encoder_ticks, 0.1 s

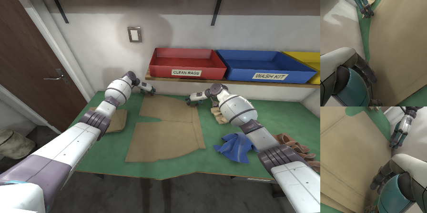R joints 64 32 -38 73 75 -62 -72, 854 -203 836, 34 -1 -94, 16 99 4, 40, tips 22 28 153, 30 88 155, 6 88 154. L joints 73 18 -27 46 69 -67 -95, 957 195 834, 40 -1 -92, -7 100 -4, 40, tips 22 -28 153, 30 -89 154, 6 -88 154. Torso joints 499. Base. Head 6 46. Camera 183 8 1468, 70 7 -72, 10 -100 0
2771,2414,1616,2882,2904,1338,1225,40,22,28,153,30,88,155,6,88,154,2876,2248,1742,2574,2837,1287,971,40,22,-28,153,30,-89,154,6,-88,154,499,0,0,2048,2112,2568

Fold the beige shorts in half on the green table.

2770,2413,1616,2880,2903,1340,1223,40,22,28,153,30,88,155,6,89,154,2875,2247,1743,2571,2837,1289,968,40,22,-28,153,30,-89,154,6,-88,154,499,0,0,2048,2112,2568
